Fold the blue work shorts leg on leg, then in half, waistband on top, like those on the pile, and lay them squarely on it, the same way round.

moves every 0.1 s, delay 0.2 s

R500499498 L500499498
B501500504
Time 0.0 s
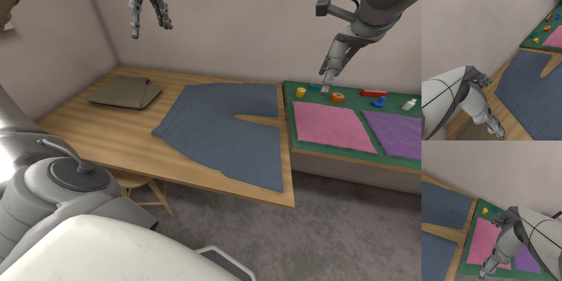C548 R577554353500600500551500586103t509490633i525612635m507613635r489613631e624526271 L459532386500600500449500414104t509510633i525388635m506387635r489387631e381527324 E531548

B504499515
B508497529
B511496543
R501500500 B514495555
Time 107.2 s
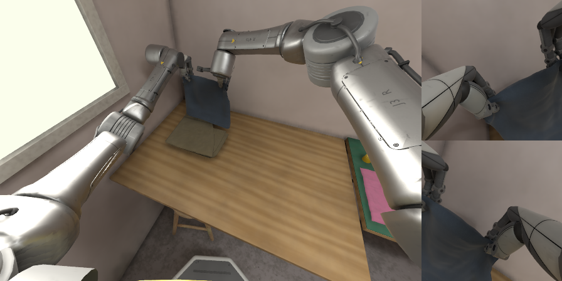C548 R514599434500593536528465589004t515532635i525551635m507553637r489551632e559529329 L474599449523593529466535413004t516468635i523447635m507447636r488448631e436584330 E503548

R502499509504500499500t502515496 L502498508505499498500t503470489
R502499509505500498500t502515496 L502498509505500498500t503470489
R502500508505500499500t502515496 L502500508504500499500t503470489
R502501507504500499500t502515496 L502501507504500499500t503470489
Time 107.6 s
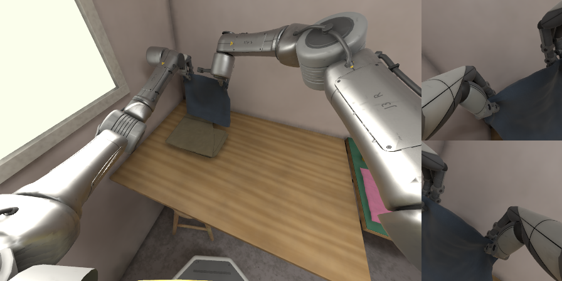C548 R515599439502591541527460588004t515532635i525552635m507553637r489551632e556531330 L475599453525591534468541415004t516467635i523447635m507447636r488448631e438582331 E503548

R501502505t502515496 L502502505t503470489
R501503501502500499500t502515496 L500502501502499499500t503470489
R499503494t502515496 L498502493t503470489
R496503487t502515496 L496502487t503470489
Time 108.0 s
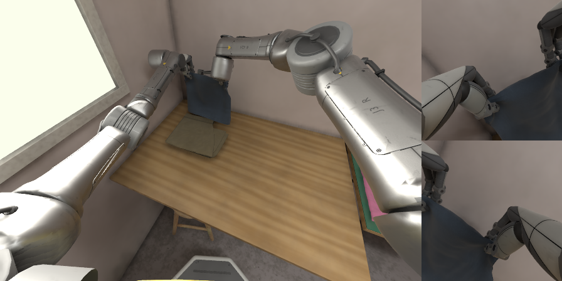C548 R515600443503589545526456586004t516532635i525552635m507553637r489551632e554534330 L475600457526589538468545417004t516467635i523447635m507447636r488448631e440580331 E503548

R496501485t502515496 L495501484t503470489
R496501485t502515496 L496502484t503470489
R497502485t502515496 L497503484t503470489
R497503485t502515496 L496503485t503470489
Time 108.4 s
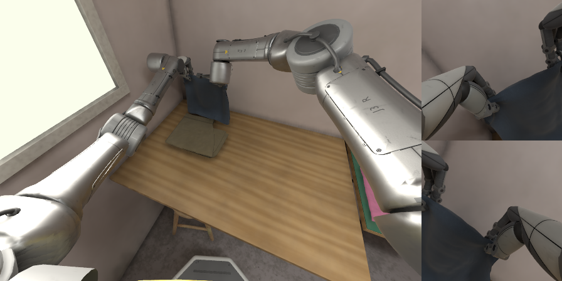C548 R514602439503589546526454585004t516532635i525552635m507553637r489551632e555531330 L473601453526589539469546417004t516467635i523447635m507447636r488448631e436589328 E503548

R496503485t502515496 L496502485t503470489
R495502485t502515496 L496501485t503470489
R495501484t502515496 L495501485t503470489
R496501484t502515496 L495501485t503470489
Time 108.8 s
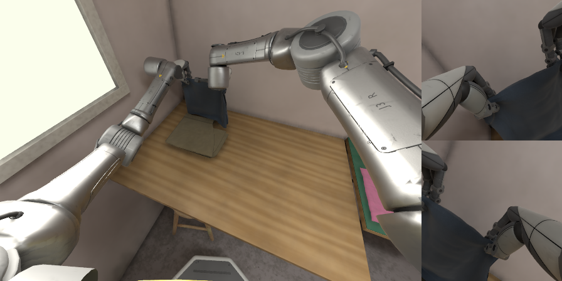C548 R512603433503589546526454585004t516532635i525552635m507553637r489551632e555529329 L472603448526588539469546417004t516467635i523447635m507447636r488448631e431596324 E503548

R496502485t502515496 L496502485t503470489
R496503486t502515496 L496502485t503470489
R496503486t502515496 L496502486t503470489
R497503486t502515496 L496503486t503470489
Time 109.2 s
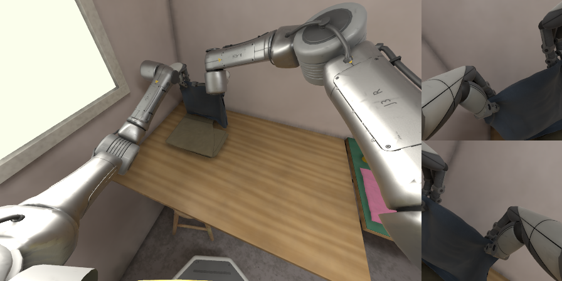C548 R509605427503588546526454585004t516532635i525552635m507553637r489551632e555527329 L469604442526588539469546417004t516467635i523447635m507447636r488448631e428601321 E503548

R497503486t502515496 L497503486t503470489
R497503486t502515496e494500500 L497504486t503470489
R496504486t502515496 L496504487t503470489
R496505487t502515496 L496505487t503470489
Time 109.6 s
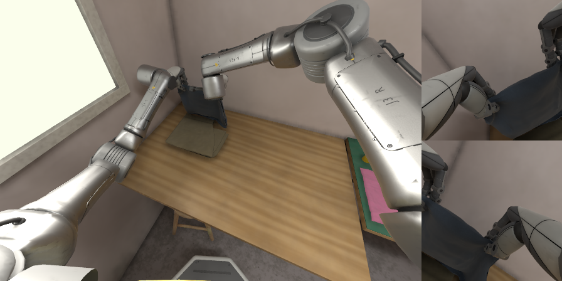C548 R508606423503589546526454585004t516532635i525552635m507553637r489551632e555526329 L468606437526589539469546417004t516467635i523447635m507447636r488448631e426605318 E503548

R497506487t502515496 L496505487t503470489
R497507487t502515496 L497507487t503470489
R496508487t502515496 L497507488501501500500t503470489
R497508488t502515496 L497507488t503470489
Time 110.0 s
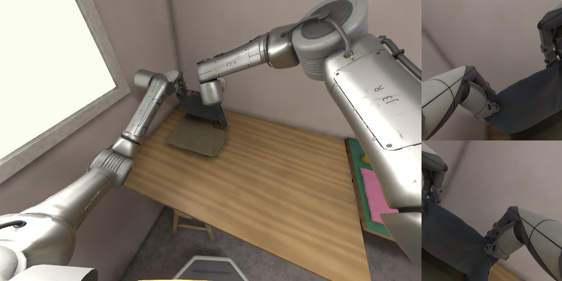C548 R506609417503589546526454585004t516532635i525552635m507553637r489551632e553524328 L466609432526588539469546417004t516467635i523447635m507447636r488448631e422611313 E503548

R497508488501500500500t502515496 L497508488t503470489
R497509488t502515496 L497508488t503470489
R498509488t502515496 L497509488500500499500t503470489
R498508489t502515496 L498508490t503470489
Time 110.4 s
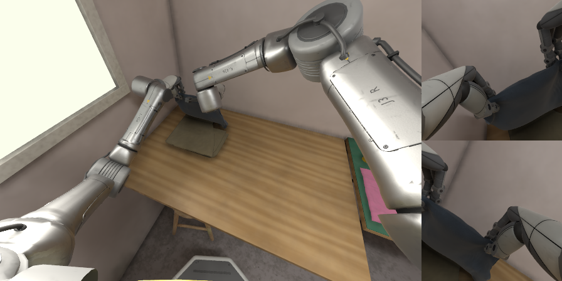C548 R504613413503588547526454585004t516532635i525552635m507553637r489551632e552526329 L464613427526588539468546417004t516467635i523447635m507447636r488448631e420615309 E503548

Rt502515496 L500504494t503470489
Rt502515496 Lt503470489
Rt502515496 Lt503470489
Rt502515496 Lt503470489
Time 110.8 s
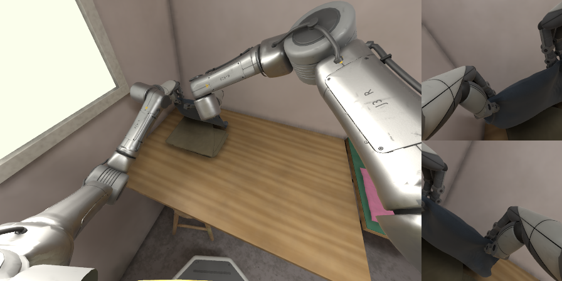C548 R503616410504588547526454585004t516532635i525552635m507553637r489551632e551527329 L463616425527588539469547417004t516467635i523447635m507447636r488448631e419617306 E503548

R501499498501500500500t502515496 Lt503470489
Rt502515496 L500498498501500500500t503470489
Rt502515496 Lt503470489
Rt502515496 Lt503470489
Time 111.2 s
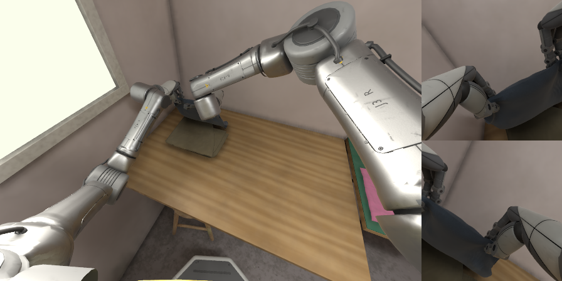C548 R503616410504588547526453585004t516532635i525552635m507553637r489551632e551527329 L463616424527588539468547417004t516467635i523447635m507447636r488448631e419617306 E503548

Rt502515496 Lt503470489
Rt502515496 Lt503470489
Rt502515496 Lt503470489
Rt502515496 Lt503470489
Rt502515496 Lt503470489
Rt502515496 Lt503470489
Rt502515496 Lt503470489
Rt502515496 Lt503470489
Rt502515496 Lt503470489
Rt502515496 Lt503470489
Rt502515496 Lt503470489
Rt502515496 Lt503470489
Rt502515496 Lt503470489
Rt502515496 Lt503470489
Rt502515496 Lt503470489
Rt502515496 Lt503470489
Rt502515496 Lt503470489
Rt502515496 Lt503470489
Rt502515496 Lt503470489
Rt502515496 Lt503470489
Rt502515496 Lt503470489
Rt502515496 Lt503470489
Rt502515496 Lt503470489
Rt502515496 Lt503470489
Rt502515496 Lt503470489
Rt502515496 Lt503470489
Rt502515496 Lt503470489
Rt502515496 Lt503470489
Rt502515496 Lt503470489
R500499498t502515496 L501499498t503470489
R500501496t502515496 L500501496t503470489
R499503494t502515496 L499503495t503470489
R499505493t502515496 L499504493t503470489
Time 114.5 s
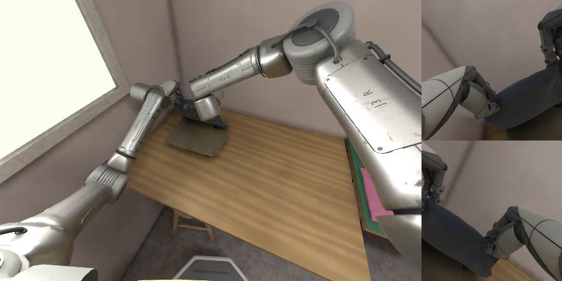C548 R503616410504588548526453584004t516532635i525552635m507553637r489551632e551527329 L463616424527588540468547418004t516467635i523447635m507447636r488448631e419618305 E503548

R499506493t502515496 L499505492t503470489
R499507492t502515496 L498507491t503470489
R498508490t502515496 L498508491t503470489
R498509489t502515496 L497509490t503470489
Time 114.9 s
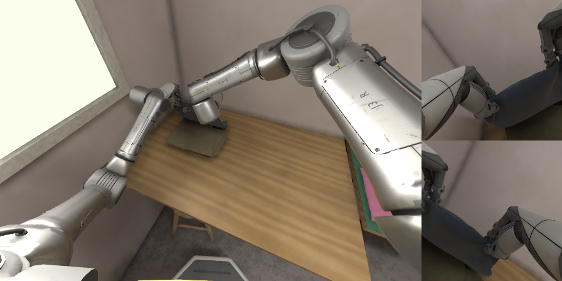C548 R502619407504588548526453584004t516532635i525552635m507553637r489551632e550529329 L462619422527588540468547418004t516467635i523447635m507447636r488448631e418620303 E503548

R497510489t502515496 L497509489t503470489
R497511488501500500500t502515496 L497511488501500500500t503470489
R497513487t502515496 L497512488t503470489
R497513487t502515496 L497513487t503470489
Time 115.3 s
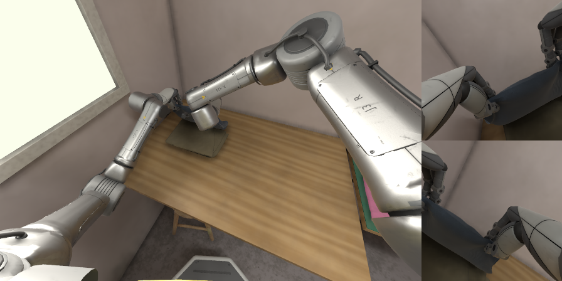C548 R501623404504588548526453584004t516532635i525552635m507553637r489551632e548530329 L461623419527588540468547418004t516467635i523447635m507447636r488448631e417623299 E503548

R496513487t502515496 L497513487t503470489
R496514486t502515496 L496514486t503470489
R497514486501500499500t502515496 L496514486t503470489
R497515486t502515496 L496515486501500499500t503470489
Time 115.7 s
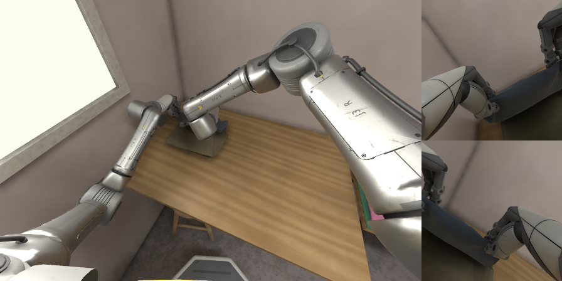C548 R499629399504587549526452584004t516532635i525552635m507553637r489551632e545535330 L459629413527587541468548418004t516467635i523447635m507447636r488448631e415628292 E503548

R496515486t502515496 L497515486t503470489
R496515487t502515496 L497515487t503470489
R496515487501500500500t502515496 L497515487t503470489
R497515487t502515496 L497515487501500500500t503470489
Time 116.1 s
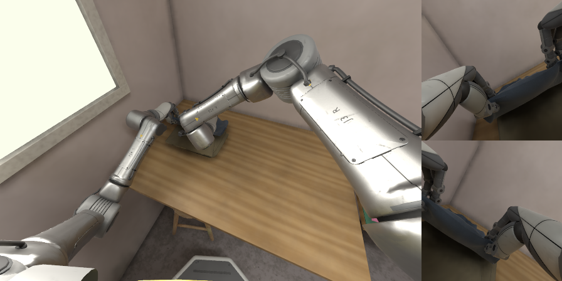C548 R497636393504587549525451584004t516532635i525552635m507553637r489551632e542540330 L457636408528587542469549419004t516467635i523447635m507447636r488448631e414632285 E503548

R497514487t502515496 L496514487t503470489
R497513487t502515496 L497513488t503470489
R497512488501500500500t502515496 L497511489t503470489
R497511489t502515496 L497510488t503470489e502506489
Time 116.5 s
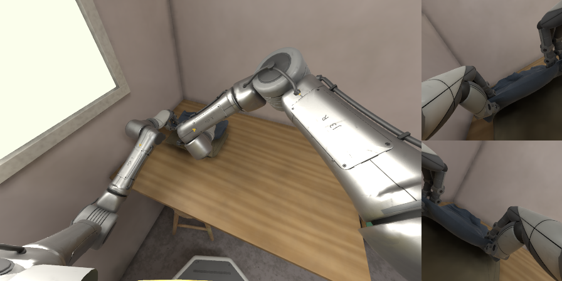C548 R495643388504587550525451583004t516532635i525552635m507553637r489551632e539545329 L455643403528586543469550419004t516467635i523447635m507447636r488448631e413635279 E503548

R497510489t502515496 L497509489t503470489e502506490
R498507489t502515496 L497508489t503470489e499504491
R498506489t502515496 L498506490t503470489e497502492
R497505490t502515496 L498505490t503470489
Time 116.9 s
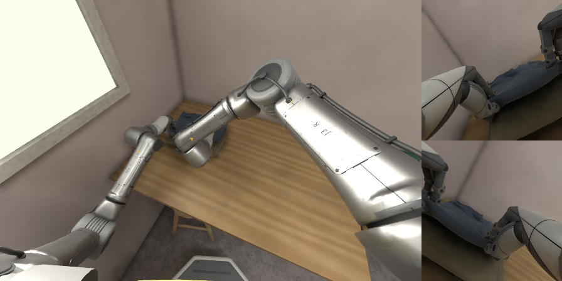C548 R494648384505586551525450583004t516532635i525552635m507553637r489551632e537549329 L454648399528586543469550419004t516467635i523447635m507447636r488448631e413637274 E503548

R498504492t502515496 L498505492t503470489
R499503493t502515496 L498503493t503470489
R500502495t502515496 L499502495t503470489
R500501497t502515496 Lt503470489
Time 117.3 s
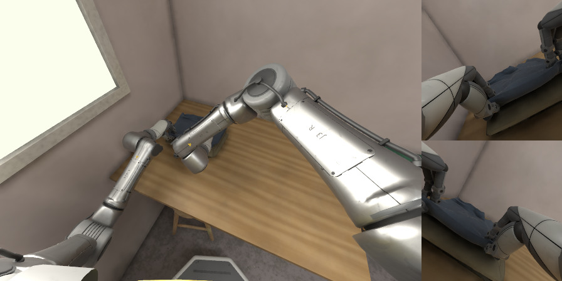C548 R493650381505586551525450583004t515532635i525552635m507553637r489551632e535551329 L452650396528586543469550419004t516467635i523447635m507447636r488448631e411638270 E503548

Rt502515496 L501499498t503470489
Rt502515496 Lt503470489
Rt502515496 Lt503470489
Rt502515496 Lt503470489
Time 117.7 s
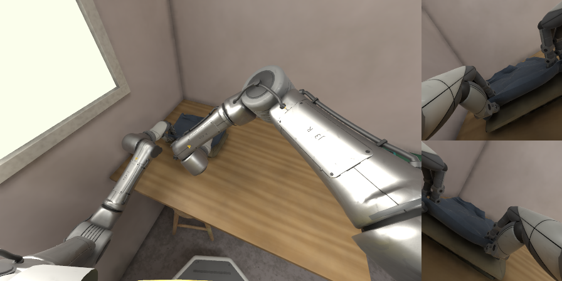C548 R492651380505586551525450583004t515532635i525552635m507553637r489551632e535552328 L452651395528586542469550419004t516467635i523447635m507447636r488448631e411639270 E503548

Rt502515496 Lt503470489
Rt502515496 Lt503470489
Rt502515496 Lt503470489
Rt502515496 Lt503470489
Rt502515496 Lt503470489
Rt502515496 Lt503470489
Rt502515496 Lt503470489
Rt502515496 Lt503470489
Rt502515496 Lt503470489
R501499497t502515496 L501499498t503470489
R501499496t502515496 L501500497t503470489
R501500495t502515496 L501500495t503470489
R501501494t502515496 L501500494t503470489
R501501494t502515496 L501500494t503470489
R501500494t502515496 L502500494t503470489
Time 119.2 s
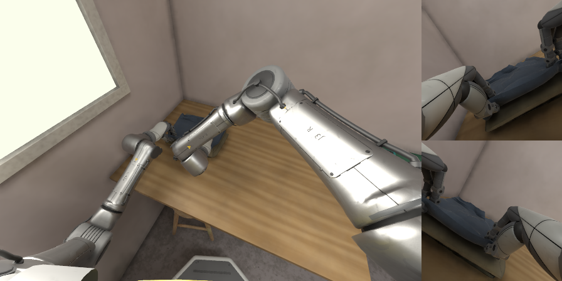C548 R492651379505586551525450583004t515532635i525552635m507553637r489551632e535552328 L452651394528586542469550419004t516467635i523447635m507447636r488448631e411639268 E503548

R501500495t502515496 L502500495t503470489
R502500496t502515496 L501500496t503470489
Rt502515496 Lt503470489
R501499498t502515496 Lt503470489
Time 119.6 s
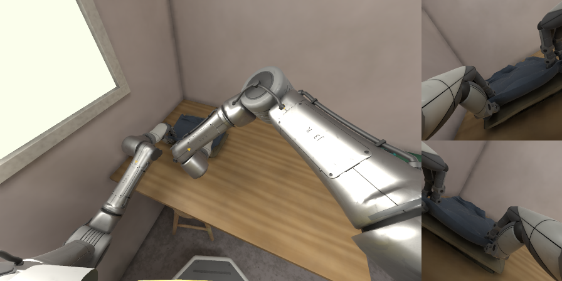C548 R492652377505586551525450583004t515532635i525552635m507553637r489551632e535552328 L453652392528586543469550419004t516467635i523447635m507447636r488448631e411640267 E503548

Rt502515496 Lt503470489
Rt502516496 Lt503470489
Rt502516496 Lt503470489
Rt502515496 Lt503470489
R501499498496500501500t501511497i499498499m500499498r500504501 L501499498497500501500t503475492i499510496m499504497r500497500
R500499497491500503500t499497499i501516502m500515500r500516502 L500500497492500503500t500495498i503489502m500486501r500486502
R500499496490500503500t497483500i502535503m500536502r500534501 L500500496490500504500t497516499i502468501m500471500r500467502
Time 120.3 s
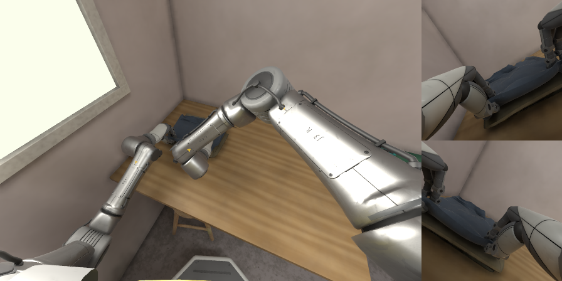C548 R493652377505586550525450583004t515532635i525552635m507553637r489552632e535552329 L452652392528586542469549419004t516467635i523447635m507447636r488448631e411639267 E503548

R501499496491500503500t496478500i500530500m500535500r500534499 L500499496491500504500t496523500i501465500m499467500r500466500
R500499495492500503500i498523498m500521498 L500498496492500503500t496524500i499474498m499478498r501476498
R499499495493500503500 L499499495493500503500t498511499i500489498m500489498r500491498
R499499496495499502500r500502499 L499499495495500502500t500503499i500497499
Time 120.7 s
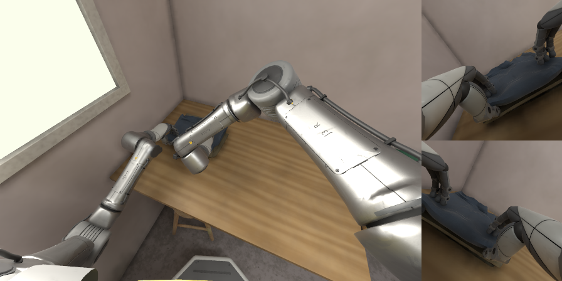C548 R492652375501592538527463589055t513515635i526584637m507589637r489587633e540549330 L452653390523592531467537413053t513484634i525415637m507415637r488413632e410637272 E503548

R500499496495500501500 L499498496496500502500t500499500
R500499496496500501500 L500499496496500502500
R500499496496500501500 L500499496496500502500
R500499496496500501500 L500499497496500501500
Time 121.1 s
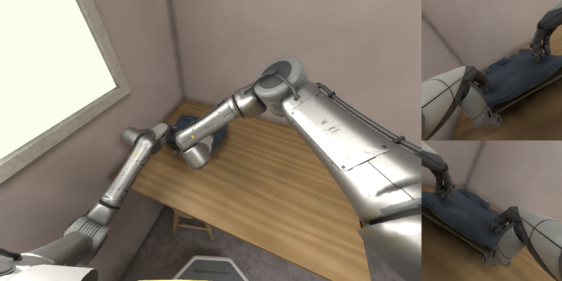C548 R491653374499595531528470591065t512510634i525591636m507592636r489591631e542548330 L451653388521595524466530411065t512490634i525409635m507409635r488408631e409636273 E503548

R501498497497500501500 L500498497497500501500
R501498497498500501500 L500498497497500501500
R500499497498500501500 L500498496
R500499497497500501500 L500498496498500501500
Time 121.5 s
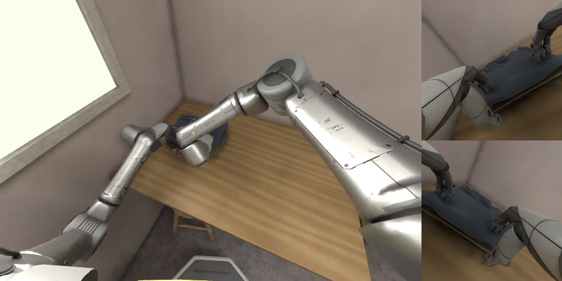C548 R491653372498597526528476593065t512510634i525591636m507592636r489591631e544547330 L451653387519596519465525409065t512489634i525409635m507408635r488408631e408635275 E503548

R500499496 L499499496498500501500
R500499496498500501500 L500499497498500501500
R500499496498500501500 L500499497498500501500
R500499496498500501500 L500498497498500501500
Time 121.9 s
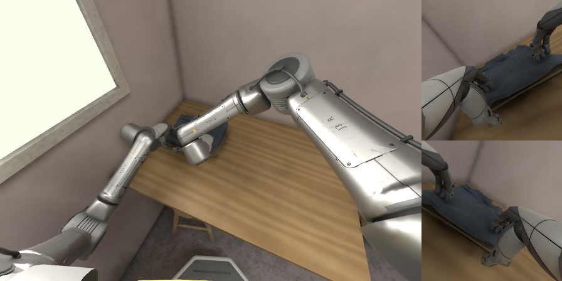C548 R491653371497597523528479594065t512510634i525591636m507592636r489591631e545546331 L450653386517597516465521409065t512489634i525409635m507408635r488408631e407635275 E503548

R500499496 L500498496
R500499496499500501500 L500498496499500501500
R500499496498500501500 L499499496498500501500
R500499496 L500499497
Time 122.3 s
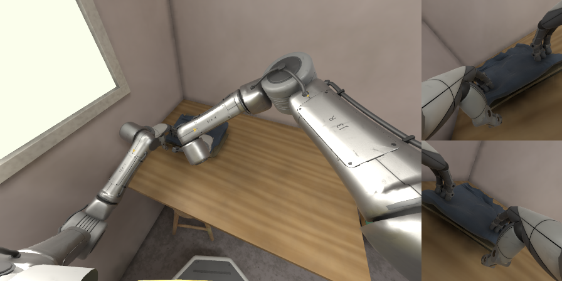C548 R490653370495598520529482594065t512510634i525591636m507592636r489591631e546546331 L450653384516598513465518408065t512489634i525409635m507408635r488408631e406634275 E503548

R501499497499500500500 L500499497499500500500
L500499497
hold
R500499498
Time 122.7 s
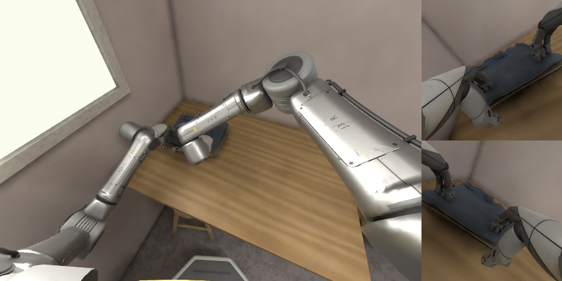C548 R490653369495598518529484594065t512510634i525591636m507592636r489591631e546546331 L449653383516598511465516408065t512489634i525409635m507408635r488408631e406634275 E503548

hold
hold
hold
hold
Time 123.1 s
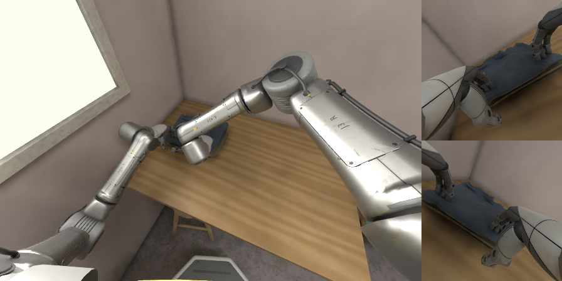C548 R490653368495598518529484594065t512510634i525591636m507592636r489591631e546546331 L449653383516598511465516408065t512489634i525409635m507408635r488408631e406634275 E503548

hold
R501499500 L501499500
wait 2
R501498499
R501492499 L501496499
R502484499499500500500 L501493499
R503478498 L501490499
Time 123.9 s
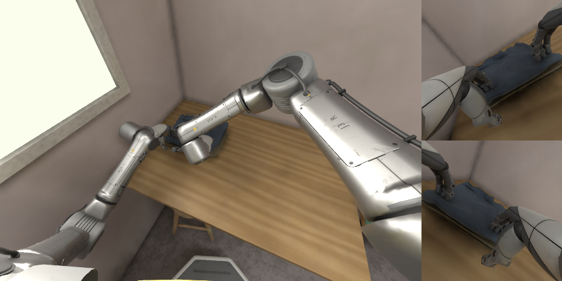C548 R490652369495598518529484594065t512510634i525591636m507592636r489591631e546545331 L449653383516598511465516408065t512489634i525409635m507408635r488408631e406634276 E503548

R503476497499500501500 L501489499499500501500
R505475497499500501500 L501488499
R508475496498500500500 L501487499
R513474493 L501485499
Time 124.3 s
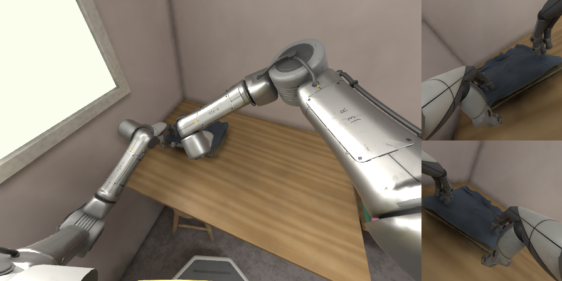C548 R491643368494598517529485595065t512510634i525591636m507592636r489591631e550537331 L449649384515598510465515408065t512489634i525409635m507408635r488408631e405633278 E503548

R519475490498499499500 L501484499499500500500
R528475488498499498500 L502483499
R535476485 L502483499499500501500
R540479483498500499500 L502482500
